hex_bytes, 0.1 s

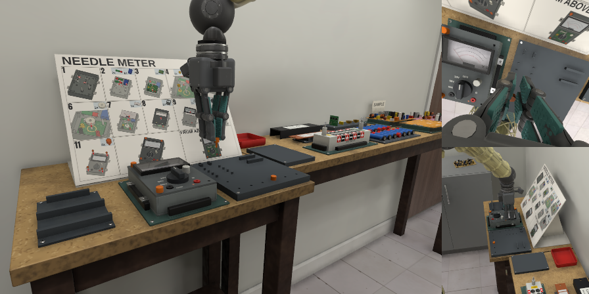R -17 121 585, 1 100 0, 84 -1 54, 10. Camera 219, 0 26 97, 100 -2 0

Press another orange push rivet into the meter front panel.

8DA74482E8008007FFFFF
